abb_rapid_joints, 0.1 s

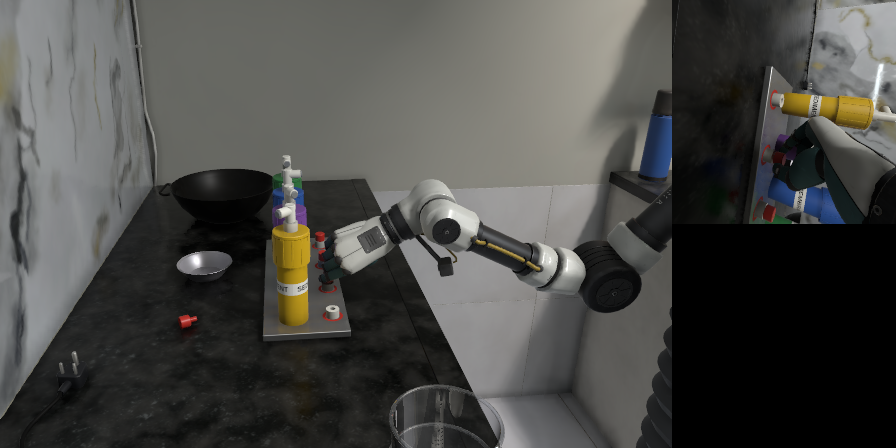R joints 29 9 91 4 -59 -58, 645 -343 46, 48 -59 -64, 76 65 -2, 5, tips 16 35 124, 16 64 126, 7 45 63, -11 43 56, -22 42 51. Torso joints 323. Base. Camera 731 550 503, -10 -92 -37, -99 11 0
MoveAbsJ [29.0,9.3,90.8,3.6,-58.8,-58.3], vmax, fine, tool0;
g_MoveTo 4.9;
Set_thumb [16.1,34.7,123.8];
Set_index [15.8,63.8,125.8];
Set_middle [6.7,45.4,63.0];
Set_ring [-10.5,42.5,55.8];
Set_little [-22.1,41.6,50.7];
Set_torso [322.7];
Set_base [0.0,0.0,0.0];

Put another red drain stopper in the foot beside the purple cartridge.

MoveAbsJ [29.3,9.0,90.3,3.3,-58.7,-58.4], vmax, fine, tool0;
g_MoveTo 0.0;
Set_thumb [16.0,38.1,122.8];
Set_index [16.1,58.3,124.3];
Set_ring [-10.3,42.8,56.2];
Set_little [-21.6,41.6,51.0];
